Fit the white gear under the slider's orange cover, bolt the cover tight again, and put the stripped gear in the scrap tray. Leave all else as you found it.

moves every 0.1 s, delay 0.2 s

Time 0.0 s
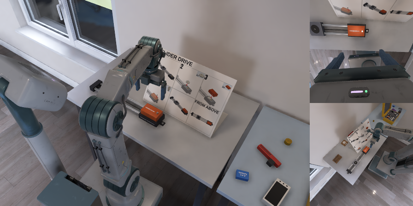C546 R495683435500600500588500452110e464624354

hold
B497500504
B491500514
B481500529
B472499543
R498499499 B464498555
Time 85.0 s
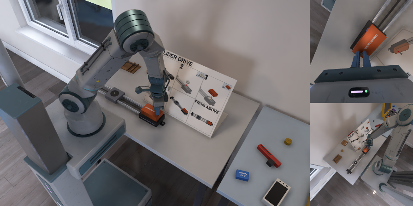C546 R503725446500600500497500600009e484591406

R500501500499560500500
R500501500499561500500
R500501500500561500500
R500501500500561500500
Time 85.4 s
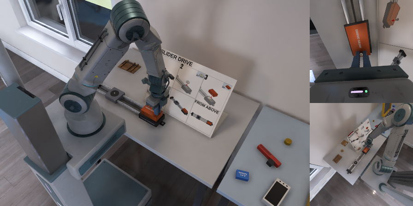C546 R503725446500600500574500567009e481588415

R500501500500561500500
R500501500500560500500
R500501500500560501500
R500501500500560501500
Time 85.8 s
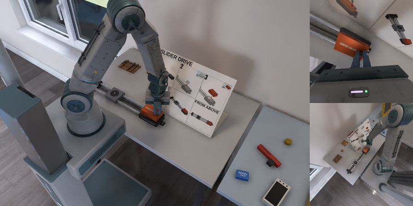C546 R503725446500600500599500483009e477586424

R500501500500561500500
R500501500500561500500e496500514
R501501499500560500500
R501501499500560500500
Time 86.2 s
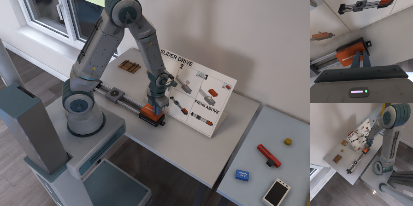C546 R503725446500600500548500412009e475585431

R501501499500560500500
R501501499500560500500
R501501499500560500500
R501501499499561500500
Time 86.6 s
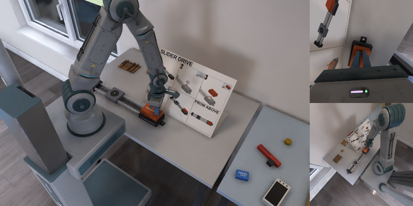C546 R503725446500600500472500404009e472585437

R501501499499561500500
R501501499500560500500
R501501499500560499500
R501501499499560499500e493504518
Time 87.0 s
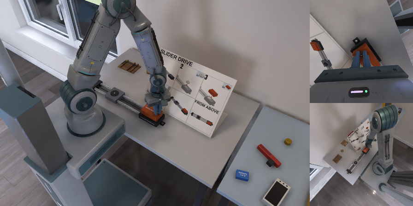C546 R503726446500600500404500472009e470586445

R501501499499560500500
R501501499500559500500
R501501499500541499500
hold
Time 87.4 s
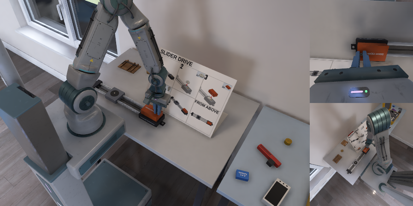C546 R503726446500600500418500558009e467587452

R501501499499503500500
hold
hold
R501501499500499500510
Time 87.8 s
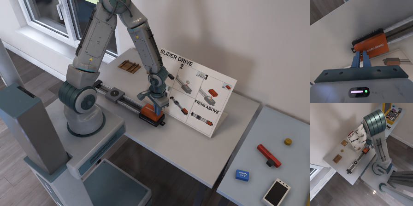C546 R503726446500600500444500583009e465589456

R501501499500499500507
R500501499500498500500
R499500500500479500500
R499500500500456500500
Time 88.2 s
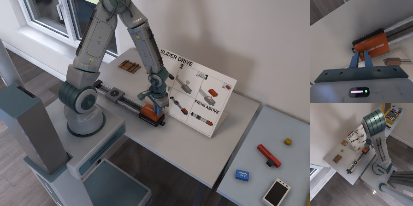C546 R503726446500600500444500583016e465589456

R500500500500443500500
R500500500500440500500
R500500500500440500500
R500500500500440500500
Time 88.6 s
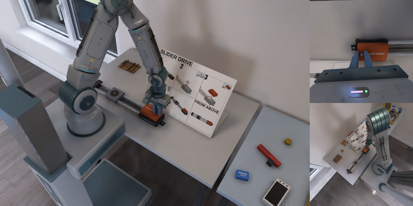C546 R503726446500600500415500553016e467587451

R500500500500440501500
R500500500500440501500
R500500500500440500500
R500499500500440500500
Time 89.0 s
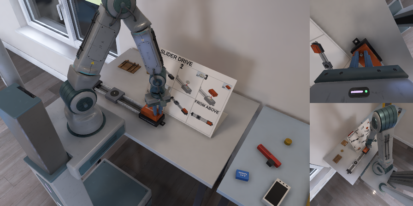C546 R503726446500600500410500456016e470586444

R500499500500440500500
R500500500500440500500
R500500500500440501500
R500500500500440501500
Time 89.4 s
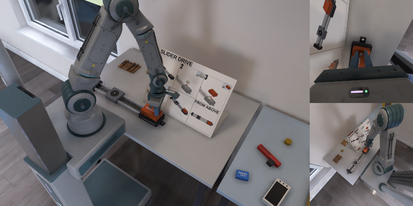C546 R503726446500600500478500402016e473585437

R500500500500440500500
R500500500500440500500e507502480
R500500501500441500500
R500500500500441500500
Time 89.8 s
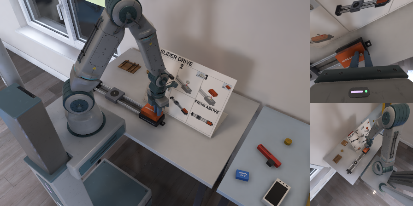C546 R503726446500600500563500422016e475585430

R500500500500440500500
R499500500500440500500
R500500500500440500500
R500500500500440500500
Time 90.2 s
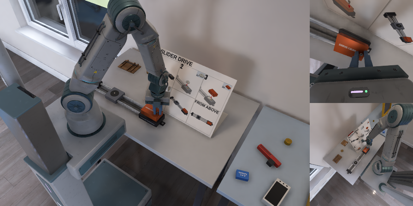C546 R503726446500600500600500501016e478586422

R500500500500440500500
R500500500500440500500
R500500500500440500500
R500500500500442500484
